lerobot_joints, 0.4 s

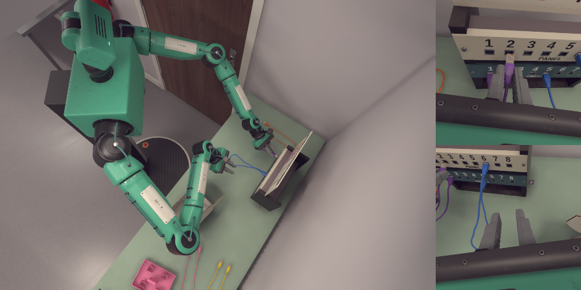R joints 60 52 -90 130 17 -93 -78, 527 -252 254, 66 -26 -70, -37 -93 -1, 23. L joints 75 1 -116 58 18 -12 -103, 757 -156 172, 58 -61 -54, -74 -67 -4, 13. Torso joints 840. Base. Camera 390 -557 1396, 6 35 -93, 100 -7 4
{"right_j1.pos": 60.4, "right_j2.pos": 52.1, "right_j3.pos": -89.7, "right_j4.pos": 129.6, "right_j5.pos": 16.6, "right_j6.pos": -93.3, "right_j7.pos": -77.7, "right_grip.pos": 21, "left_j1.pos": 75.3, "left_j2.pos": 1.4, "left_j3.pos": -115.7, "left_j4.pos": 58.3, "left_j5.pos": 17.6, "left_j6.pos": -11.9, "left_j7.pos": -103.0, "left_grip.pos": 11, "t1.pos": 839.8, "forward.pos": 0.0, "left.pos": 0.0, "turn_left.pos": 0.0}

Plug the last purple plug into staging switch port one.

{"right_j1.pos": 60.4, "right_j2.pos": 52.1, "right_j3.pos": -89.7, "right_j4.pos": 129.6, "right_j5.pos": 16.6, "right_j6.pos": -93.3, "right_j7.pos": -77.7, "right_grip.pos": 21, "left_j1.pos": 75.5, "left_j2.pos": 0.7, "left_j3.pos": -116.3, "left_j4.pos": 57.3, "left_j5.pos": 18.2, "left_j6.pos": -11.5, "left_j7.pos": -102.8, "left_grip.pos": 0, "t1.pos": 839.9, "forward.pos": 0.1, "left.pos": 0.0, "turn_left.pos": 0.0}
